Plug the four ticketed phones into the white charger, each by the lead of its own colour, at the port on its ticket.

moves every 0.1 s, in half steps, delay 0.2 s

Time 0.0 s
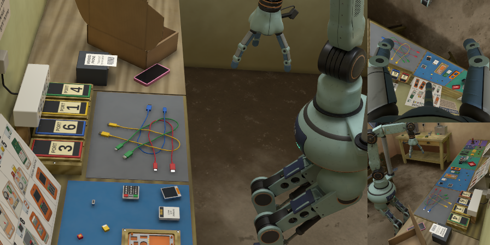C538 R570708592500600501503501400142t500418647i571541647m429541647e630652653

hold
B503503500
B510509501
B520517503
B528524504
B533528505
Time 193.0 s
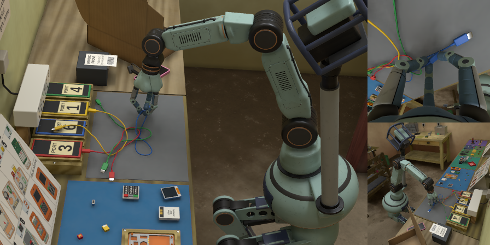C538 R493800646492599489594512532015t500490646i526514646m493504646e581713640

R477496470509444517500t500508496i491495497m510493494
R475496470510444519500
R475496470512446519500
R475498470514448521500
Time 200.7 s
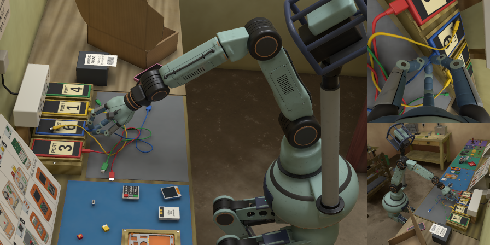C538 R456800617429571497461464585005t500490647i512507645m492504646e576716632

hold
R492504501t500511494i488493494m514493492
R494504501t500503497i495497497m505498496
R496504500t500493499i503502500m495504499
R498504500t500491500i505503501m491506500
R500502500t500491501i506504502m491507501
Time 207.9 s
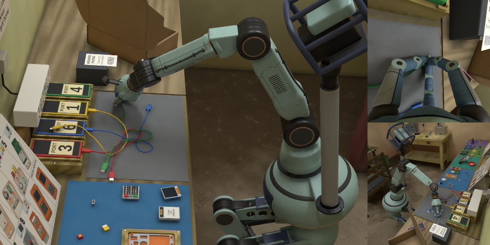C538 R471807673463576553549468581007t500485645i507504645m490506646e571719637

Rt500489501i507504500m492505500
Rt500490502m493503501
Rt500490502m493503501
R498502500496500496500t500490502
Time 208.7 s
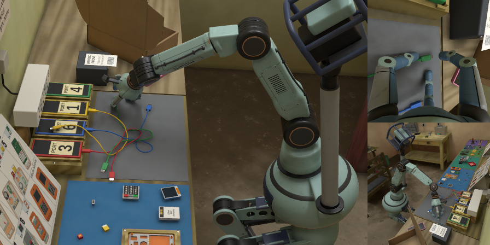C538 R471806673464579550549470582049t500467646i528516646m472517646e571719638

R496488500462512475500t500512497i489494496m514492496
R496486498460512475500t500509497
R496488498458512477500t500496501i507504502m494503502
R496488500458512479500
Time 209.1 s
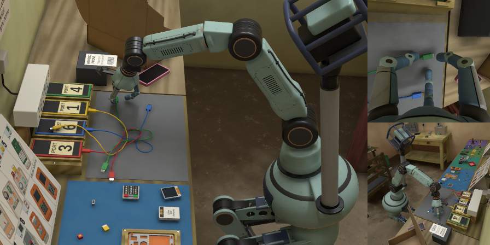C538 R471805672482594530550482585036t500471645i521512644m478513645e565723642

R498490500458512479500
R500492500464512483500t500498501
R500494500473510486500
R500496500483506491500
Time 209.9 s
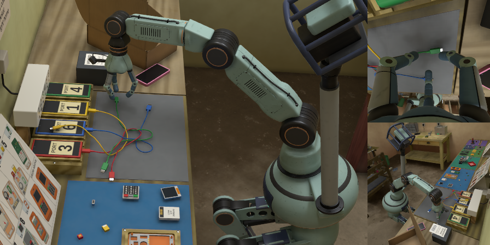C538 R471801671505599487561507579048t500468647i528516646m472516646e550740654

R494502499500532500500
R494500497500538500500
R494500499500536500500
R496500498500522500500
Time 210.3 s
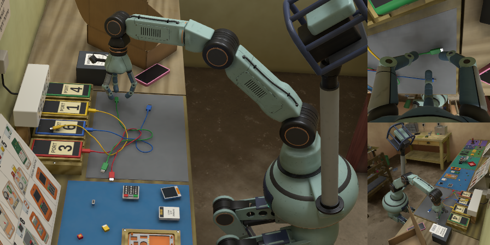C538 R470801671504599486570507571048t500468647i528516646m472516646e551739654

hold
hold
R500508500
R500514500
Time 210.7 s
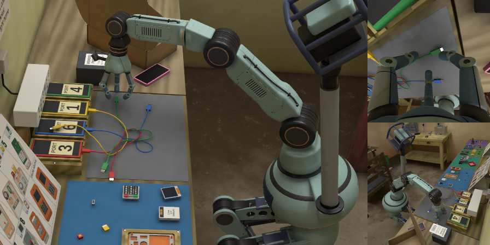C538 R469801670501599486581507558048t500468647i528516646m472516646e551739654

R500516498
R500516498
R500514500500502500500
R500510502
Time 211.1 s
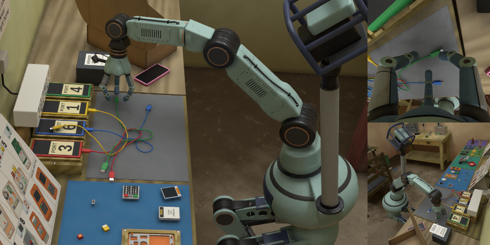C538 R469804670502599486581507558048t500468647i528516646m472516646e551739654

R500506502
R500506504i501501501
R500506504
R500508502i503502502
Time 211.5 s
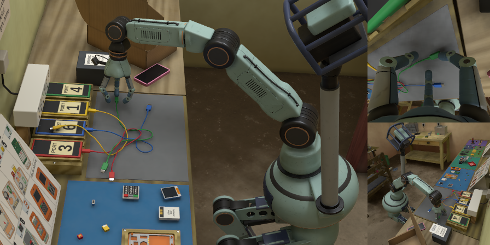C538 R469806670501599486581507558048t500468647i527515646m472516646e551739654

R500510502
R500512502i505503502
Ri506504503
R500512498i507505503
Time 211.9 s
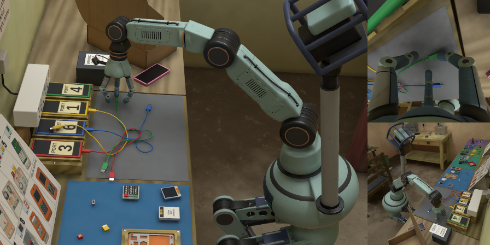C538 R469806671501599486581507558046t500468647i525513645m472516646e551739654

Ri508506504
Ri508507504
Ri509507504
Ri510508504
hold
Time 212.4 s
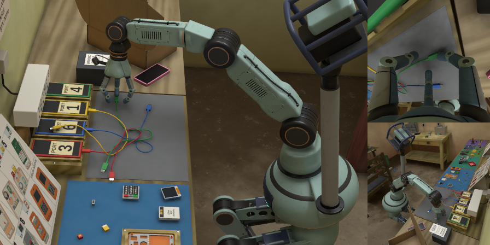C538 R469806671501599487581507558046t500468647i525514645m472516646e551739654

R500500500i503502501
R500490500i502501501
R500480498i500500501
R499472494i496498499
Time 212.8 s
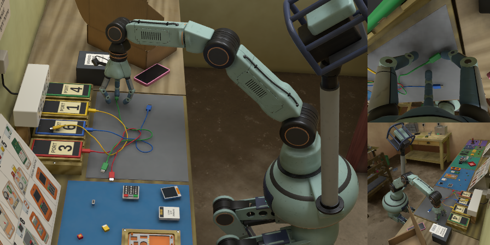C538 R469807671501599486581507558052t500468647i532519648m472516646e551739654

R501476494i496497498
R500486498i496497498
hold
hold
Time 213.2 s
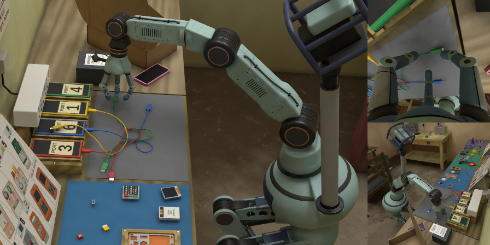C538 R469802670501599486581507558050t500468647i530518648m472516646e551738654

R500500500
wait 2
R498506502500510500500
R494512504500520500500
R494516504498520500500
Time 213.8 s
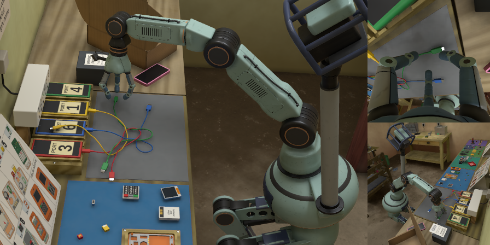C538 R469801670501599486581507558049t500468647i528516647m472516646e551739654

R494518504500516500500
R498514502500510500500
R500510500
R500506502
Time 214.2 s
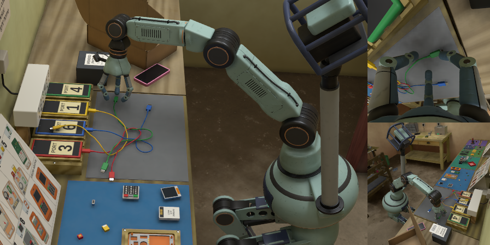C538 R468805671499599485589507546049t500468647i528516647m472516646e551739655

R500504504
R500504504
R500504504
R500506502
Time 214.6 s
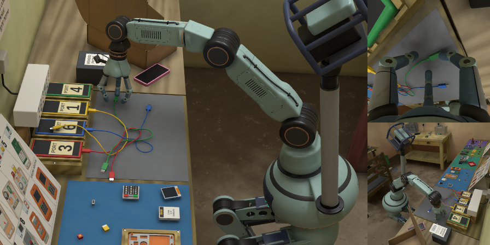C538 R468806671499599485589507544049t500468647i528516646m472516646e551739655

R500506502
R500506500i501500501
hold
hold
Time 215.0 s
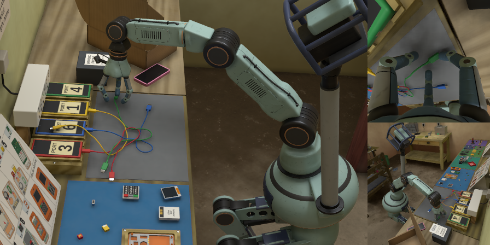C538 R468807672499599485589507544048t500468647i527516646m472516646e551739655

R498504498498500500500i502501501
R498504500496500500500t500505500i501501501m504498500
hold
Rt500505500m504498500
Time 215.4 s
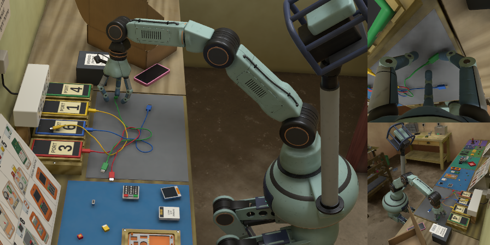C538 R468807672499599485589508544048t500468647i528516646m472516646e551739655

R500502498498500500500t500505500m504498500
Rt500505500m504498500
Rt500505500i499499500m504498500
Rt500505500m504498500
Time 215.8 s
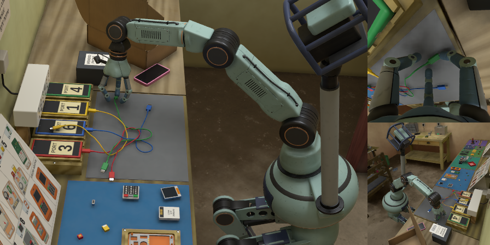C538 R468807672499599484589508544041t500475647i529517647m477513647e551739655

Rt500505500m504498500
Rt500505500m504498500
Rt500505500m504498500
Rt500505500m504498500
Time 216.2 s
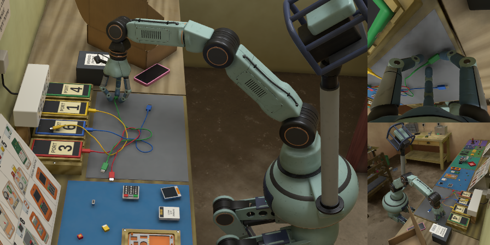C538 R468807672499599484589508544033t500481647i529517647m482511647e551739656

Rt500505500m504497500
Rt500505500m504497500
Rt500505500m504497500
Rt500505500m505498500
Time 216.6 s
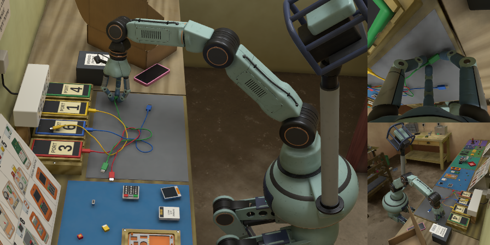C538 R468807672499599484589508544025t500488647i529517647m486508647e551739656

Rt500500499m505498500
Rt500502499m501499499
Rt500504498i496498499m503498498
hold
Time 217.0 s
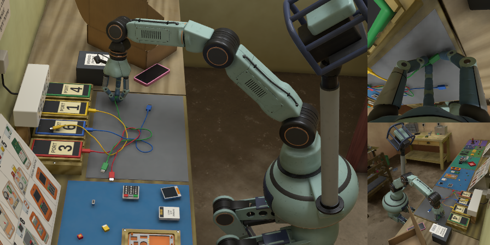C538 R468807672499599484589508544021t500490647i529517647m490506647e551739655

hold
R500500500t500506498i492495498m506496497
R500498500t500509496i488493496m510494494
R500496500t500510495i487492495m511493493
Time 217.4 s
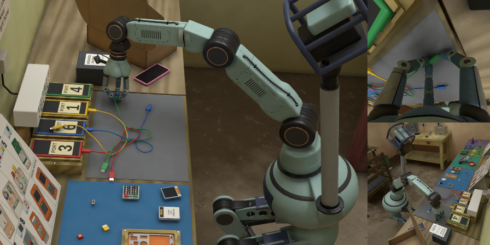C538 R468807672499599484589508544020t500491647i529517647m490506647e551739655

R500494500
hold
hold
hold
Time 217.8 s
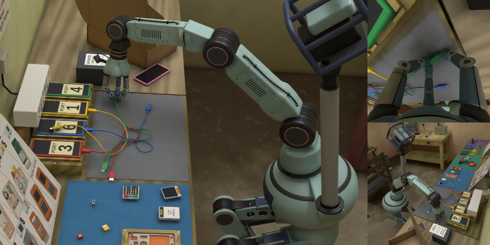C538 R468806672499599483589508544019t500492646i528518647m491506646e551739656

Rt500514492i481488492m516491490
Rt500518489i475485488m521488485
Ri475484488m521487485
hold
hold
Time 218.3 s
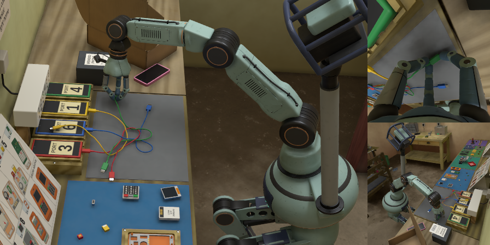C538 R468806672499599483589509544018t500493646i528518647m492506645e551739656

Rt500515492i478486490m517489488
Rt500513493i481487492m515490490
Rt500512494i483488493m514491492
Rt500511494i484489493m513492492
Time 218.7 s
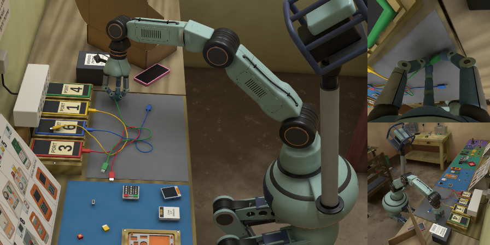C538 R468806672499599483589509544017t500493646i528518647m492505645e551739656

Rt500510495i485490494m512493493
Rm511493493
Ri486490495m511493494
R500502496508500499500t500509495
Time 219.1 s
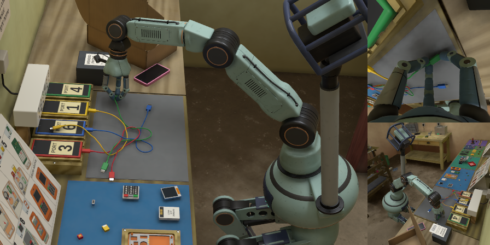C538 R468806672499599483589509544018t500492646i528518647m491506646e551739656

R499504492518500498500t500506497i494496498m506495496
R499506488522500498500
R499504488520500500500t500506497m506495496
R499502494512500499500t500498499i496497499m500498498
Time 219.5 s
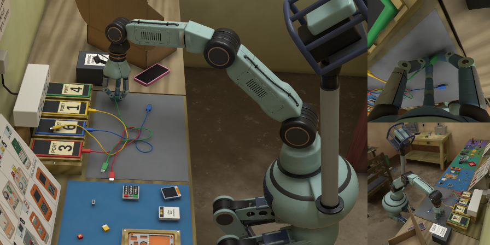C538 R468807671500600492589504545015t500493646i525515646m492506646e551738654

R500502498t500485501i500499500m489505501
R500502500t500479501i503501501m482509501
Rt500479500i505502501m483510501
Rt500488500
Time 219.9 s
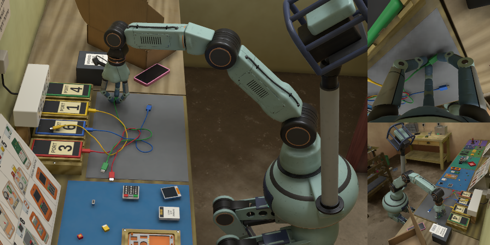C538 R468807670500600499589500545024t500484647i524514646m486508646e552737650

hold
hold
hold
hold
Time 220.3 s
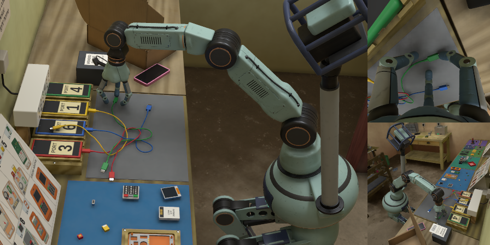C538 R468807670500600499589500545048t500468647i528516647m472516646e552737650

R500498500
R500494500
R500490500498500500500
R500484500484500501500
R500478502472498502500
R500480504480500502500
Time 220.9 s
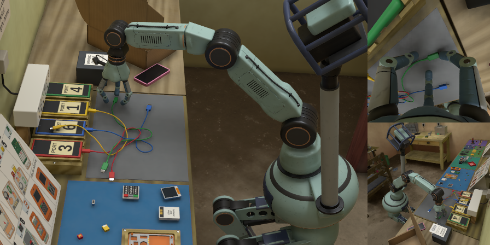C538 R468806670500600499589501545049t500468647i528516647m472516646e552737651

R500482500
R500488498498500500500
R500496500
hold
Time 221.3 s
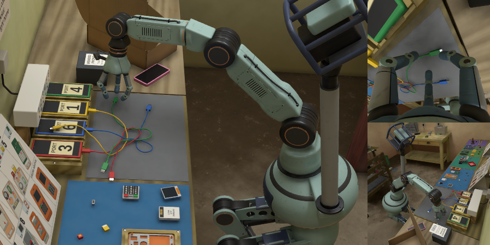C538 R468802670499599486589507544049t500468647i528516647m472516646e552738654

hold
R500508498500508500500
R498514498500516500500
R498516498500516500500
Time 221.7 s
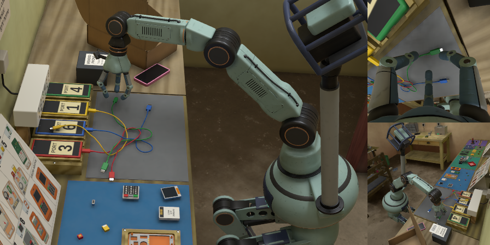C538 R468801670499599485589508544049t500468647i528516647m472516646e551738654

R498516500502512500500
R498514500502508500500
R498510500
R500506502
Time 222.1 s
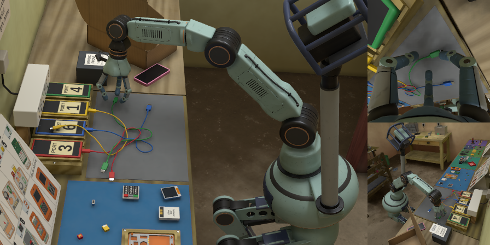C538 R467805670497599486593507535049t500468647i528516647m472516646e552738654

R502504504
R502504504
R500504504i499500500
R500504502
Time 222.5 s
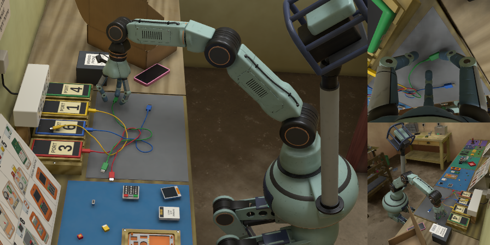C538 R467806670497599486594507533049t500468647i528516647m472516646e552738654

R500506500
hold
R498506498i500501500
hold
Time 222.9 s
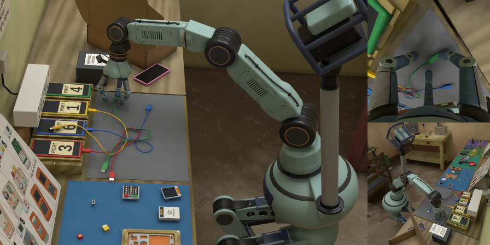C538 R467807671497599486594507533049t500468647i528516646m472516646e552738654

R500504498i500501501
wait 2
R500504498496500500500
R500502500494500501500t500506500i499500500m504498500
Ri500499500
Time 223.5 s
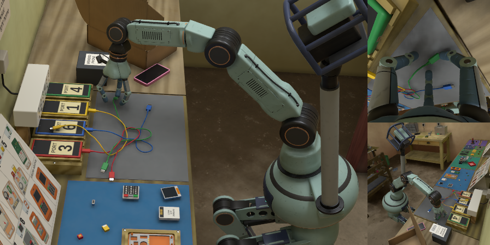C538 R467807671497599487594507533050t500468647i529517647m472516646e552738654

Rt500506500m504498500
Rt500506500m504498500
R498502498t500506500m504498500
Rt500506500m504497500
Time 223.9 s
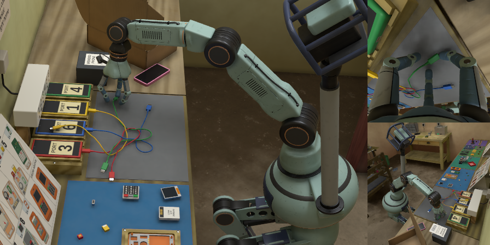C538 R467807671497599484594508533043t500474647i529517647m475514646e552738655

Rt500506500m504497500
Rt500506500m504497500
Rt500506500m504498500
Rt500506500m504498500
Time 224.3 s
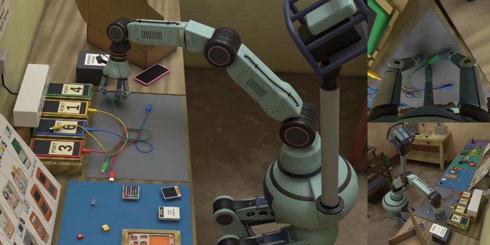C538 R467807671497599484594508533034t500481647i529517647m480512646e552738654

Rt500506500m504498500
Rt500506500m504498500
Rm504498500
R500502500t500500499m504497500
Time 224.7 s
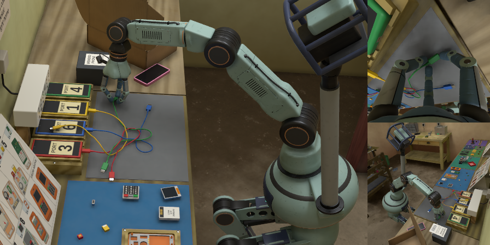C538 R467807671497599484594508533026t500489647i529517647m484509647e552738654

Ri500499500m504497500
Rm505497500
Rt500502499i499499499m501500499
Rt500503499i498498500m501500499
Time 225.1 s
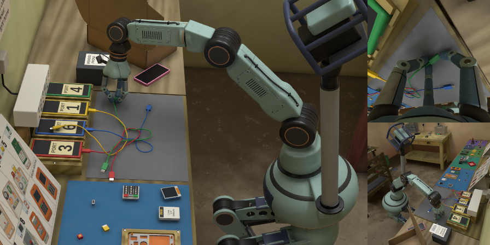C538 R467807671497599484594508533022t500489647i529517647m488506647e552738655

Rm502499498
hold
hold
R500500500t500505498i494496498m506497497
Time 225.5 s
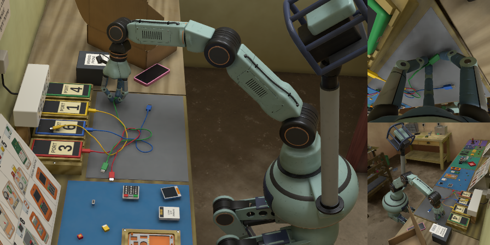C538 R467807671497599484594508533021t500490647i529517647m489506647e552738655

R500498500t500508496i490494497m509494495
R500496500t500509496i488493496m510494494
R500494500
hold
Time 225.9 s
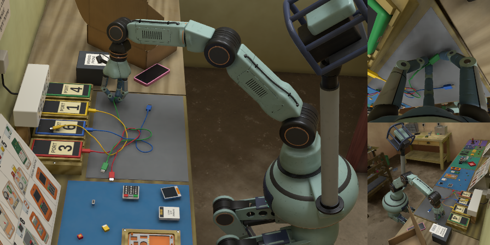C538 R467807671497599484594508533020t500491646i529517647m491506646e552738655

R500498500t500508496
hold
hold
Rt500513493i482489493m515491491
Rt500517490i477486489m520488486
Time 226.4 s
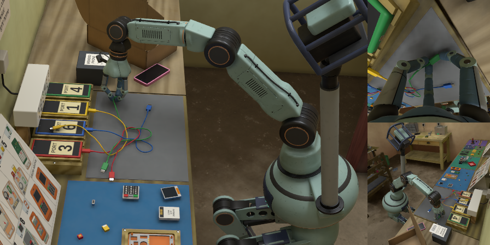C538 R467806671497599484594508533019t500491646i528517647m491505645e552738655

Ri476485489
Rt500517490
hold
hold
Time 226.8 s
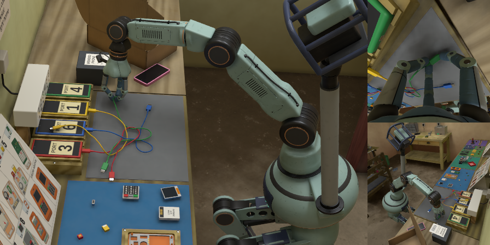C538 R467806671497599484594508533017t500492646i528518647m492505645e552738655

hold
Rt500514492i480486491m517490489
Rt500512493i482488492m514491490
Rt500511494i484489493m513492492
Rt500510495i485490494m512493493
Rt500509495i486490494m511493493
